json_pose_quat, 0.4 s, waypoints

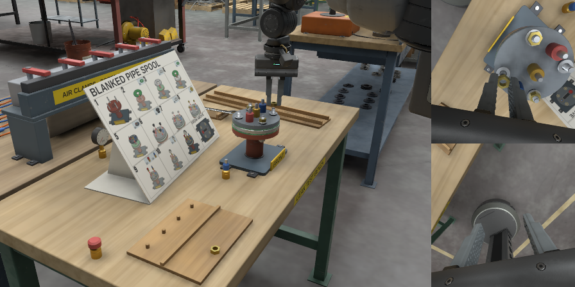R 426 -328 318, 0 0 -100, -27 -96 0, 57. L 570 53 169, 0 0 -100, 66 75 0, 16. Base. Camera -201 807 541, 73 -53 -42, -59 -81 0
{"right": {"position": [0.426, -0.328, 0.318], "rotation": [0.000, 0.991, -0.135, 0.001], "gripper": 0.057}, "left": {"position": [0.570, 0.053, 0.169], "rotation": [0.000, -0.352, -0.936, 0.001], "gripper": 0.016}, "base": [0.000, 0.000, 0.000]}

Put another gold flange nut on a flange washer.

{"right": {"position": [0.426, -0.329, 0.318]}, "left": {"position": [0.570, 0.053, 0.166], "rotation": [0.000, -0.352, -0.936, 0.000], "gripper": 0.013}}
